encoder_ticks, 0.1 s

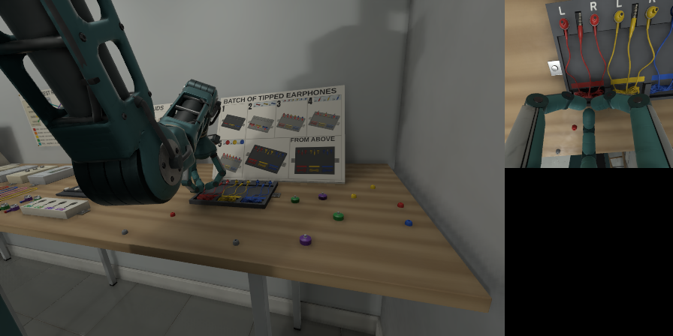R joints -69 13 100 26 -82 141, 182 405 33, 0 -1 -100, 37 -93 1, 9, tips 0 -13 137, 11 6 136, -11 6 136. Torso joints 685. Base. Camera 195 -172 255, 20 93 -30, 97 -24 -10
1258,2194,3186,2341,1112,3657,9,0,-13,137,11,6,136,-11,6,136,685,0,0,2048

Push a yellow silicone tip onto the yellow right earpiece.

1255,2186,3138,2329,1181,3657,9,0,-13,136,11,7,136,-11,7,136,685,0,0,2048
